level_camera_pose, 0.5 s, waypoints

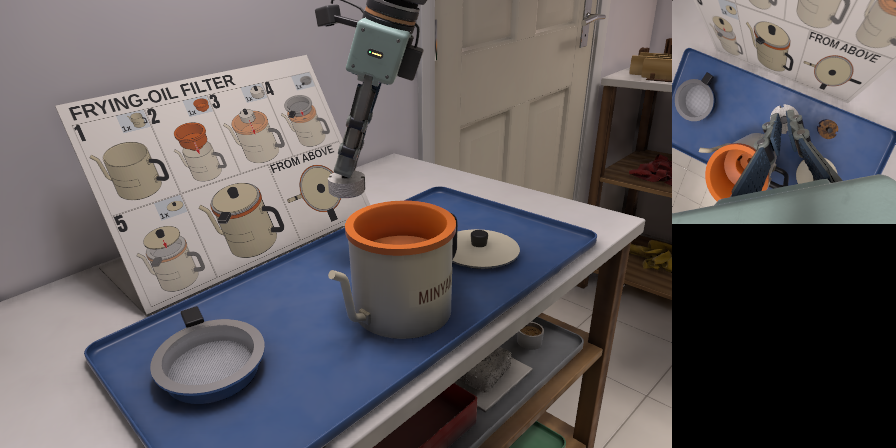R -2 238 697, -33 94 7, 21 0 98, 11. Camera 1221, -3 43 90, 100 8 0
R499559424467594507521500598011

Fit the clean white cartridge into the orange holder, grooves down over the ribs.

R507552408468594488464500593001
